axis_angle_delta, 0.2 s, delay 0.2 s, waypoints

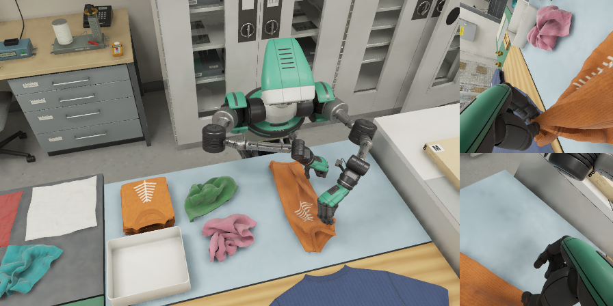R 478 63 874, -1 0 -100, -6 100 0, 24, tips 15 20 125, 15 75 125, 6 43 74, -10 40 66, -21 39 60. L 737 14 937, 43 2 -90, -5 100 0, 0, tips 10 -49 120, 18 -58 125, 2 -58 126, -12 -51 121, -28 -53 109. Base. Camera 1444 -477 2077, -69 13 -71, 19 98 -1

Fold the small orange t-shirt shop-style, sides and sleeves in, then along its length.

right position: 1.1 -0.8 -2.4; rotation: 0.08 -0.97 -0.21 0.2; gripper: 1.0; thumb: 0.1 0.7 -0.1; index: 0.1 -0.9 -0.1; middle: 0.0 0.0 -0.1; ring: 0.0 0.0 -0.1; little: 0.0 0.0 -0.1
left position: 0.0 0.0 0.0; thumb: 1.0 -2.6 -1.5; index: 0.2 2.0 -0.9; middle: 0.2 1.1 -0.6; ring: 0.0 -0.2 0.0; little: 0.0 -0.1 0.0
